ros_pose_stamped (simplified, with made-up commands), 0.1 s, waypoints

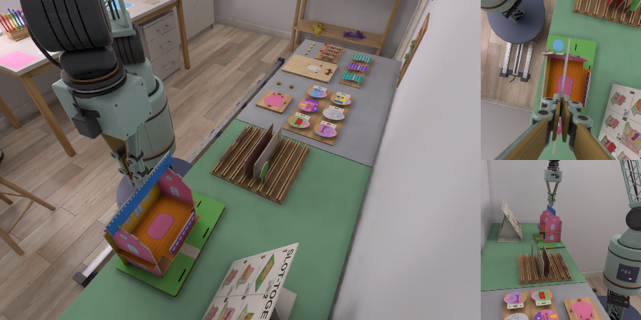R -117 -629 310, 0 1 -100, 58 -82 0, 3. Base. Camera -133 -1080 790, 37 57 -73, 85 -52 2
pose: {position: {x: -0.1168, y: -0.6293, z: 0.3101}, orientation: {x: -0.953, y: -0.302, z: -0.002, w: 0.003}}
gripper: {position: 0.0026}
base: {forward: 0.0000, left: 0.0000, turn_left: 0.000}

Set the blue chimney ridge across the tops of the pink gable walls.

pose: {position: {x: -0.1169, y: -0.6296, z: 0.2862}, orientation: {x: -0.953, y: -0.302, z: -0.001, w: 0.002}}
gripper: {position: 0.0000}
base: {forward: 0.0001, left: 0.0001, turn_left: 0.000}
